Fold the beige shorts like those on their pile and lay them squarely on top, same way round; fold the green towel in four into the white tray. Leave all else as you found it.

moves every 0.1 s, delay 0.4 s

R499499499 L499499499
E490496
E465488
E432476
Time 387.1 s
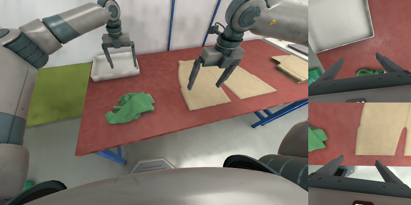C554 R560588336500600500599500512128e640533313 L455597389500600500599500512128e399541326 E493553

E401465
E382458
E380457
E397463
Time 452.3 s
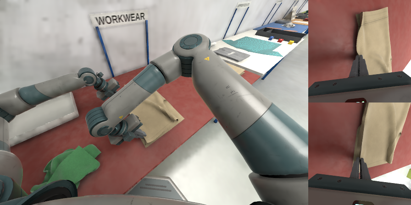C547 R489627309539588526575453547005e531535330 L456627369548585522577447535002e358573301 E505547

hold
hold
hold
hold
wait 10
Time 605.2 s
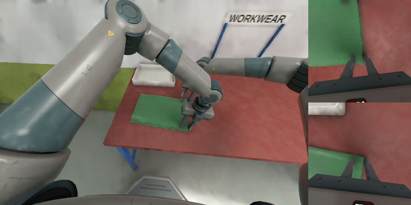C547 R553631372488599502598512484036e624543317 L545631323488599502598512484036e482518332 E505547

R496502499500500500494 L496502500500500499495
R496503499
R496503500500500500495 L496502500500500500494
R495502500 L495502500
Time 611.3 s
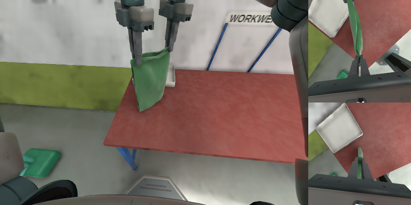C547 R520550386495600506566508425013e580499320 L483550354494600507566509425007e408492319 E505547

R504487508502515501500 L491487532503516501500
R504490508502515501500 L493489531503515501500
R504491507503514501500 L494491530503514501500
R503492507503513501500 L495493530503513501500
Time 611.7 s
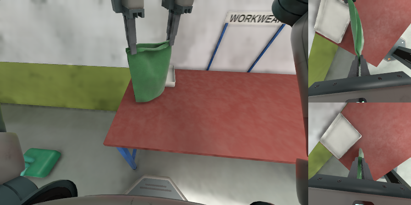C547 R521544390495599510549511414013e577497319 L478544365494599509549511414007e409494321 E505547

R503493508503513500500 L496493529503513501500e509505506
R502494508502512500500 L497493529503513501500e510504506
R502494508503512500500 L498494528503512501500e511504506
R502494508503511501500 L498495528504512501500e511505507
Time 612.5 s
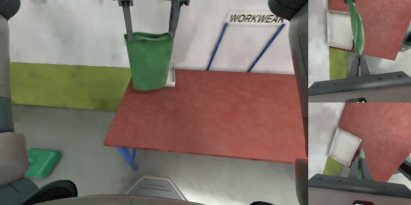C547 R523539396498599516518517403012e573495318 L474539387497599516518516403007e414497325 E505547

R502497507503509500500 L500497523503509500500
R501498506502508500500 L501497522503508500500
R501498506502508500500 L501497520503508500500
R501498506502507500500 L502498518503507500500
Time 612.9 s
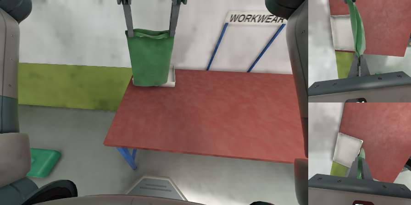C547 R523538400499598520506520402012e570494318 L474537397498598519506519402007e418499327 E505547

R501499505502506500500 L502499516503506500500
R502499503502504500500 L502499510502504500500
L501499504
hold
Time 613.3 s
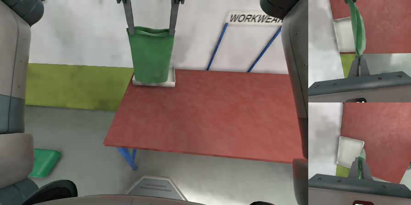C547 R523537403501598522496522403012e567495318 L474537405501598522496522403007e422501329 E505547

L500498498501501500500
hold
R500499498
hold
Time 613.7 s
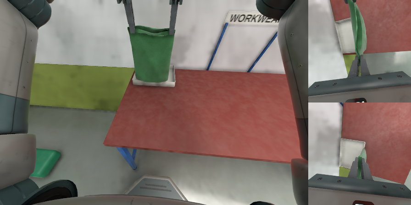C547 R524537404502597524492524403012e567495318 L474537408502597524492524403007e423502330 E505547

L501499499
R501499498
R502499497
hold
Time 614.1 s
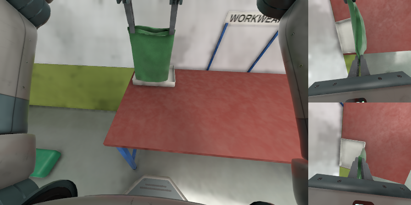C547 R524537404502597524492524403012e567495318 L474537408502597524491524403007e423502330 E505547

hold
hold
hold
hold
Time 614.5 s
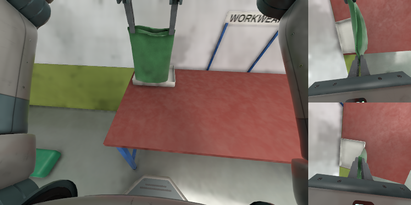C547 R524537404502597524492524403012e567494318 L474537409502597524491524403007e423502330 E505547

hold
B503500500
B511500500
B522501500
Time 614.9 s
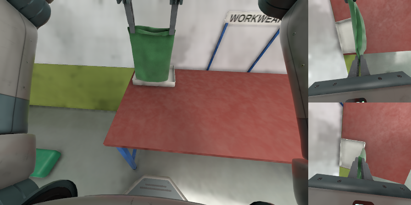C547 R524537404502597524492524403012e567494318 L474537409502597524491524403007e423502330 E505547

B532502500
B536502500
B533501500
B525501500
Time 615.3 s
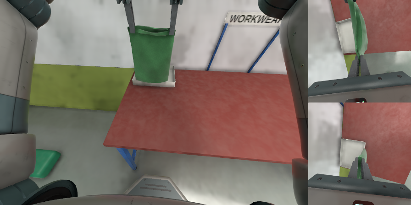C547 R524537404502597525492525403012e567495321 L475536409502597525491525403007e423502333 E505547

B514501500
hold
hold
hold
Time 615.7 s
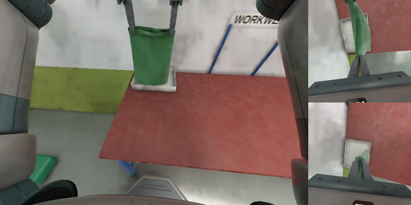C548 R524538404502597523492523403012e567494318 L475538409502597523491523403007e423502329 E505547

hold
hold
hold
hold
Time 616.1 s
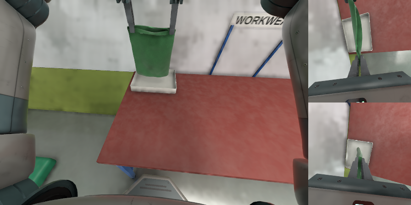C547 R524536404502597524492525403012e568494318 L474536408502597524491525403007e423502330 E505547

hold
hold
hold
hold
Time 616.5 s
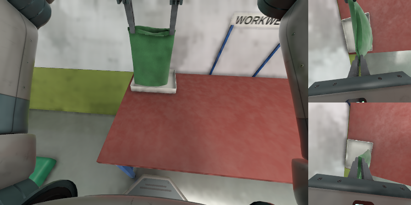C547 R524538404502597524492524403012e567494318 L475537409502597524491524403007e423502330 E505547

hold
hold
hold
hold
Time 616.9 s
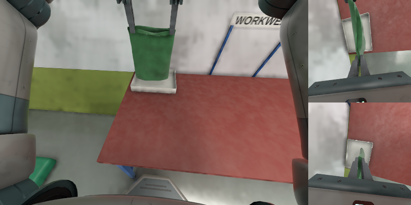C547 R524537404502597524492524403012e567495318 L474537409502597524491524403007e423502330 E505547

hold
hold
hold
hold
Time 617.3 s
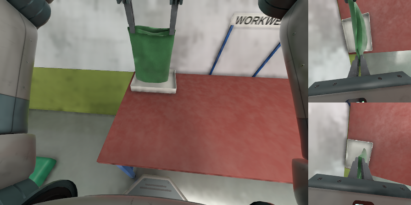C547 R524537404502597524492524403012e567494318 L474537409502597524491524403007e423502330 E505547

hold
hold
hold
hold
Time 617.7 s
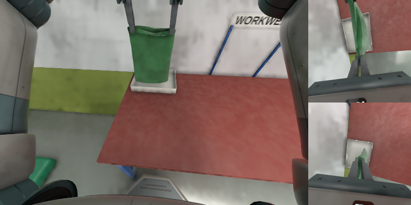C547 R524537404502597524492524403012e567494318 L474537409502597524491524403007e423502330 E505547

hold
hold
hold
hold
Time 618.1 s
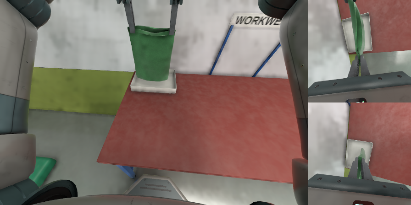C547 R524537404502597524492524403012e567494318 L474537409502597524491524403007e423502330 E505547

hold
hold
hold
hold
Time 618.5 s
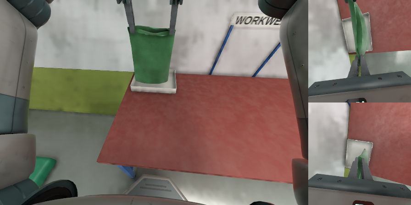C547 R524537404502597524492524403012e567494318 L474537409502597524491524403007e423502330 E505547

hold
hold
hold
hold
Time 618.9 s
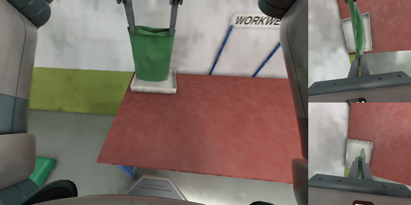C547 R524537404502597524492524403012e567494318 L474537409502597524491524403007e423502330 E505547

hold
hold
hold
hold
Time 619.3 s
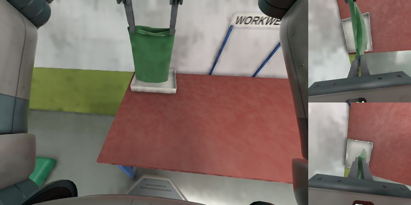C547 R524537404502597524492524403012e567494318 L474537409502597524491524403007e423502330 E505547

hold
hold
hold
hold
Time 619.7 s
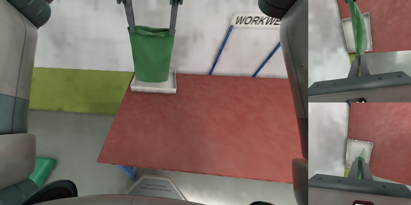C547 R524537404502597524492524403012e567494318 L474537409502597524491524403007e423502330 E505547

hold
hold
hold
hold
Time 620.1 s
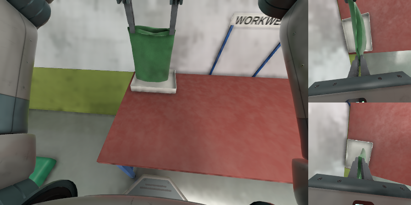C547 R524537404502597524492524403012e567494318 L474537409502597524491524403007e423502330 E505547

R501502499 L501503499
R502505500 L501507500
R503509501 L501510501
R503511501 L502511501
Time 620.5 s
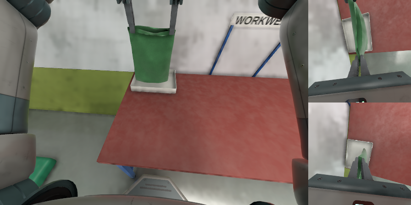C547 R524537404502597524492524403012e567494318 L474537409502597524491524403007e423502330 E505547

R503513501 L502513501
R503514501 L502514501
R503515501 L502515502
R503516502 L502515502
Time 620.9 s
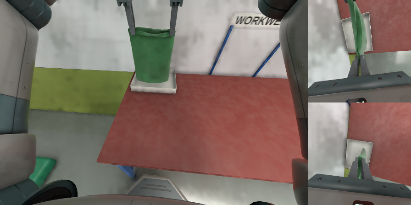C547 R524540405502597524492524403012e568496319 L475539409502597524491524403007e422503331 E505547

R504517501 L502517501
R503519501 L502519501
R503521501501501500500 L502521501
R502522500 L502521501501500500500e496510503
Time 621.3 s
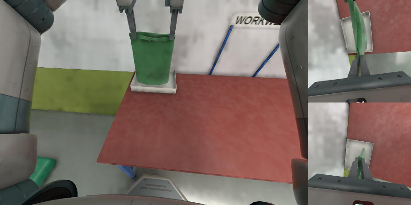C547 R525545406502597524492524403012e571498320 L475545410502597524491524403007e421506332 E505547

R502520501501500500500 L501521501502500500500
R502518502502500500500 L501518502
R502514507503500500500 L501515507503501500500
R503511512503500500500 L502511513503501500500
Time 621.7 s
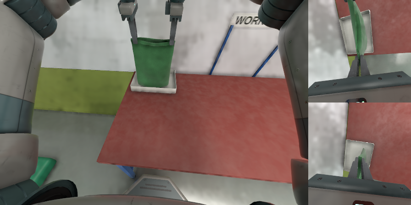C547 R526552407503597524491525403012e574500321 L476552411502597524491524403007e419510333 E505547

R503509519504500500500 L503508519504500500500
R503508523505500499500 L503507523505500499500
R504508524505500499500 L503508524506500499500
R503509523505500500500 L502509523506500500500
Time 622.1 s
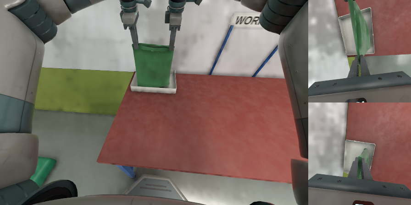C547 R526559409503596527491527404012e576503322 L476559413502596527491527404007e418513334 E505547

R503511521505500500500 L502511521505500500500
R503514519505500499500 L503513520505500500500
R503515519505500499500 L502514519505500500500
R503516518505500499500 L502516518505500500500e508511505
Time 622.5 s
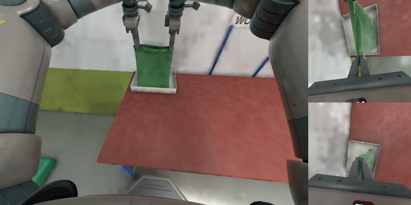C547 R527562417503595531491531405012e572507325 L477562421503595532491532406007e421516336 E505547

R503516518504500500500 L501516518505500500500
R503516517504500500500 L502516518505500499500
R503516517504500500500 L502516518505500499500
R502516517505500499500 L502516518505500500500
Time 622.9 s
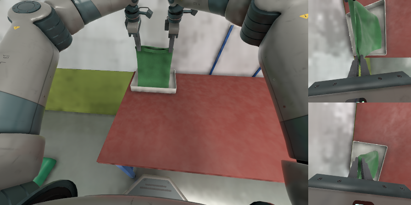C547 R528567424504593536491537407012e570512327 L478567429503593536491536407007e424520338 E505547

R502515517505500499500 L502515517505500500500
R503515516505500499500 L503514516505500500500
R503515516504500500500 L502515516504500500500
R503515515504500500500 L502514516504500500500
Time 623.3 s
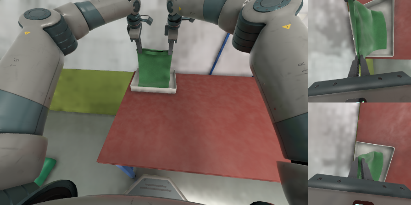C547 R528573431504591540491541409012e568517329 L478573436504591541492541409007e426524340 E505547

R502515515504500500500 L501514515504500500500
R502514514504500499500 L502514514504500500500
R502514513503500499500 L502513513504500499500
R503513512503500500500 L502513513504500499500
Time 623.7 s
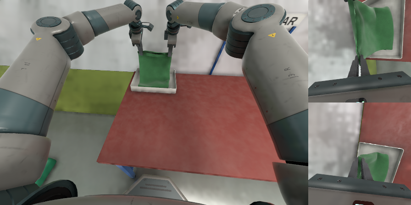C547 R529579437504589545492545411012e566522331 L479579442504589545492545411007e429528341 E505547

R502513511503500500500 L501513512
R502512510503500500500 L501512511503500500500
R502511509 L501511510503500500500
R502511508502500500500 L501511509
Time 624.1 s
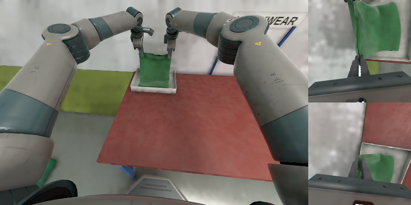C547 R530585443505587548492549413012e562528333 L480585447504588548492548413007e431533343 E505547

R501510508502500499500 L501510509503500500500
R502509507502500499500 L501509508
R502509505 L501508507
R502507504502500500500 L501507505
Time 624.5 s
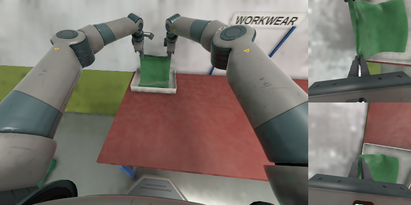C547 R530589447504586550492551414012e559533334 L480589452505586550492551414007e434536344 E505547

R502505501 L501504503502500500500
hold
hold
hold
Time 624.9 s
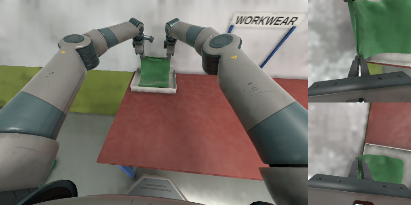C547 R530593451505585552492552415012e554538334 L480593455505585552492552415007e437539344 E505547

hold
hold
hold
L501498497
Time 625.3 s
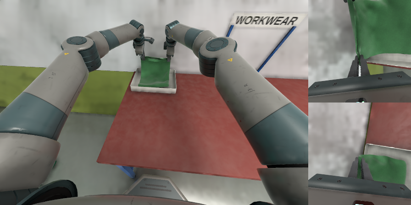C547 R530594452505585553492553416012e554538334 L480594456505585553492553416007e437540344 E505547

hold
L501498497
hold
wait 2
R501494493 L500494496500500500500
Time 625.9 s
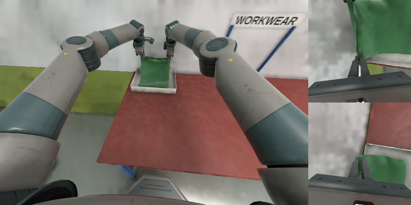C547 R530594452505585553492553416012e554538334 L481594456505585553492553416007e437540344 E505547

R500489489499500500500 L499489493499500500500e505493500
R501484486 L499484490
R500483484498499500500 L499481488499500500500
R500481484498499500500 L499480487
R499480484498500500500 L498479486498500501500
R499478483498500500500 L498478485
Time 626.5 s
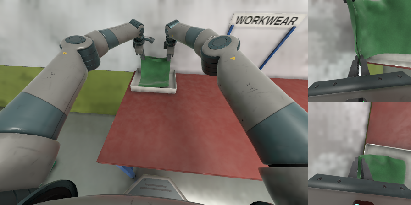C547 R530592450505585552492553415012e557535334 L480592455505585552492552415007e436537344 E505547

R499477482497500500500 L498477483498500500500
R499476481497500501500 L498475482498500500500
R498475480497500501500 L498474481497500500500
R498474479497500500500e501482495 L498474481497500500500
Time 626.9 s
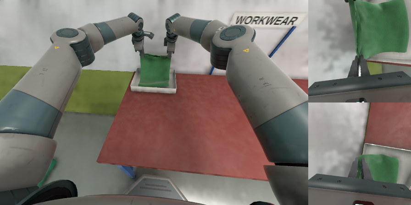C547 R530586446505586551492551414012e562528333 L480586451505586550492551414007e433532343 E505547

R499473479496500500500e499482493 L499473479496500501500
R499472478496500500500 L498472478496500501500
R499471477496500501500 L498471477496500501500
R499471476496500501500 L498471477496500500500
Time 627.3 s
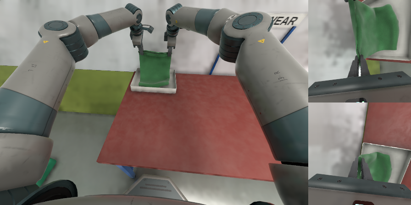C547 R529577440504588548492548413012e565521331 L479577445504588548492548413007e429527341 E505547

R499469476496500500500 L498469477496500500500e501482495
R498468475495500500500 L498467476495500500500e504481494
R499466475495500500500 L498466475495500501500e506480494
R499467474495500501500 L498467474495500501500
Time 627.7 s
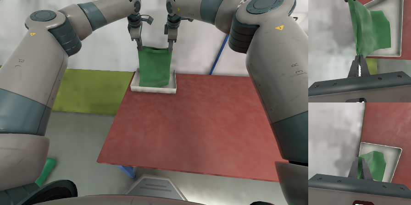C547 R528568433504590544492545411012e568513328 L478568438504590544492544411007e427521339 E505547

R499468474495500500500 L498468474495500501500
R498470473495500500500 L498470473495500501500
R498473472494500500500 L498473472494500501500
R498477471494500501500 L498477471494500501500
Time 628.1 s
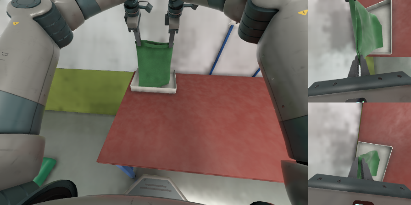C547 R528557425504592540492540409012e568505324 L478557430504592539491540409007e426513336 E505547

R498481469494500501500 L498481469494500500500
R498485467495500501500 L497484467495500501500e493489493
R497487464495500500500 L497487464494500501500e491489493
R497489462495500500500 L496489462494500501500
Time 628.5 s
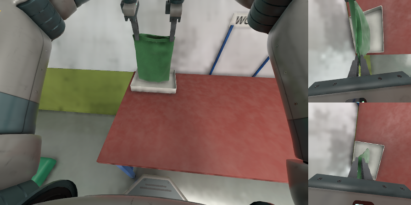C547 R527547416503594534491534406012e569500321 L477547421503594534491534406007e424508334 E505547

R497490461494500500500 L497490462494500500500
R498493463494500501500 L497492464495499500500
R497495466494500501500 L497495466495500500500
R498501469495500501500 L497500469495500501500
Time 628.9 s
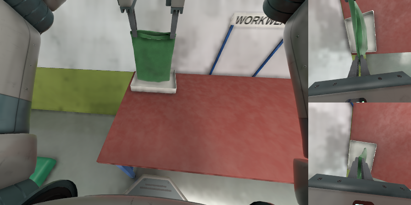C547 R526542405503596528491529405012e574494317 L476542410502596528491528405007e419504330 E505547

R498506472496500501500 L498506471495500501500e491501497
R499513475496500500500 L498514475495500501500e491504499
R499519479 L499520479496500500500e489508500
R499523485497500500500 L499523486497500500500
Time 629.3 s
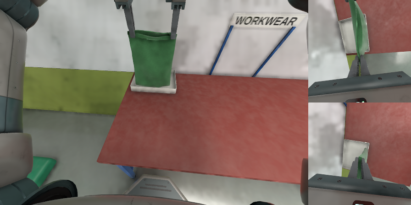C547 R525540393502597522491522403012e579491314 L475540398502597523491523403007e413503328 E505547

R500523492e507507503 L499523492
R501521497 L500521497
R501520499 L501519499
R501519500 L501518500
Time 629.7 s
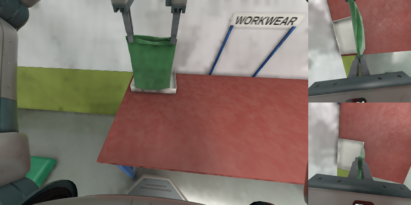C547 R524545385502598519491519402012e584491314 L474544390501598519491519402007e409504327 E505547

R501516501 L501516501
R501510501 L500510500
hold
L500500499
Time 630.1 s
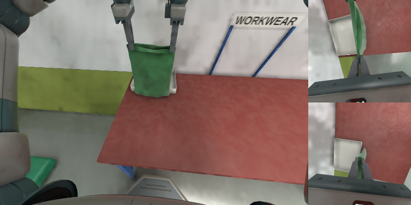C547 R524553384502598517491517402012e585493315 L474552389501598518491518402007e407508328 E505547

hold
hold
hold
hold
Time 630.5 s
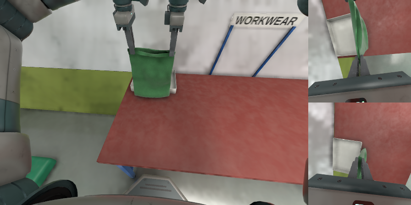C547 R524556385502599517491517402012e586495315 L474556390501598518491518402007e406509329 E505547

hold
R501499500 L500499499
hold
hold
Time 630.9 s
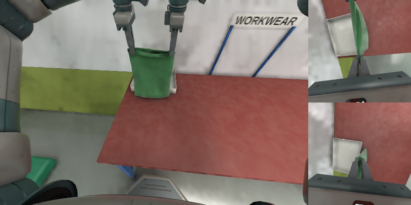C547 R524556385502598517491517402012e586495315 L474556390501598518491518402007e406509329 E505547

hold
L501499499
hold
hold
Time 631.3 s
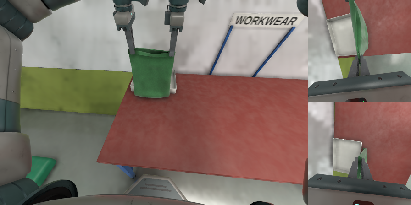C547 R524556385502599517491517402012e586495316 L474556390501598518491518402007e406509329 E505547

hold
L500499498499500500500
hold
hold
